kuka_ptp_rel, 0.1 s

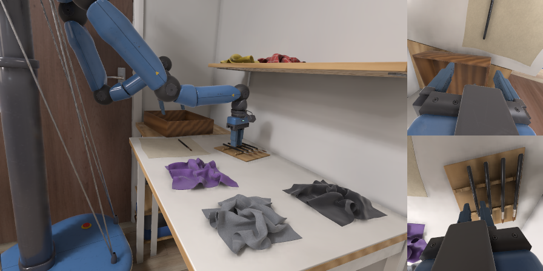R joints 7 37 60 1 -93 -104, 655 -287 48, 6 1 -100, 99 12 6, 24. L joints -27 14 114 -5 -114 -74, 489 29 148, 25 -4 -97, -96 14 -26, 94. Torso joints 629. Base. Camera -46 -1047 336, 55 80 -25, 83 -54 8

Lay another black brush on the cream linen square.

R: PTP_REL {A1 -0.02, A2 0.18, A3 -0.71, A4 -0.06, A5 0.61, A6 -0.03}
L: PTP_REL {A1 0.03, A2 0.02, A3 -0.05, A4 0.02, A5 0.03, A6 -0.01}
